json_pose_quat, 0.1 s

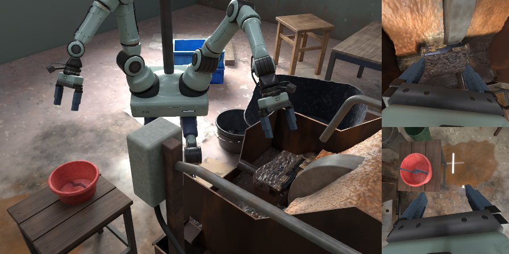R 227 -404 292, 44 -23 -87, -56 -82 -7, 94. L 477 396 322, 52 25 -82, 43 -90 0, 94. Camera 1415 55 1007, -82 3 -58, 4 100 0
{"right": {"position": [0.227, -0.404, 0.292], "rotation": [0.046, 0.920, -0.294, 0.255], "gripper": 0.094}, "left": {"position": [0.477, 0.396, 0.322], "rotation": [0.066, -0.930, -0.210, -0.296], "gripper": 0.094}}

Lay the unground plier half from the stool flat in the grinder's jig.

{"right": {"position": [0.228, -0.404, 0.292]}, "left": {"position": [0.464, 0.389, 0.334], "rotation": [0.063, -0.933, -0.211, -0.285]}}
